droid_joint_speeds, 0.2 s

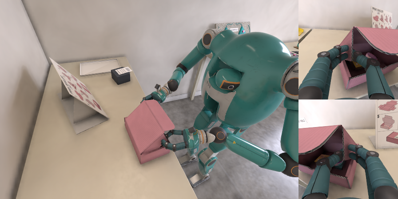R joints 12 34 -34 120 -22 -34 147, 488 -117 116, 92 35 -17, 34 -94 -8, 3, tips 0 -12 147, 12 7 147, -12 8 146. L joints 11 33 -33 121 -22 -34 145, 483 113 119, 92 -35 -17, -34 -94 8, 0, tips 0 10 146, 12 -6 146, -12 -7 147. Torso joints 483. Base. Camera 721 433 699, -32 -68 -66, -92 39 4

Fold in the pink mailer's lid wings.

[0.00, 0.00, 0.00, 0.00, 0.00, 0.00, 0.00, 0.93, 0.000, -0.016, -0.001, 0.000, 0.018, 0.000, 0.000, 0.014, 0.000, 0.00, 0.00, 0.00, 0.00, 0.00, 0.00, 0.00, 1.00, 0.000, 0.005, 0.005, 0.000, -0.007, 0.004, 0.000, -0.008, 0.006, 0.000, 0.000, 0.000, 0.00]
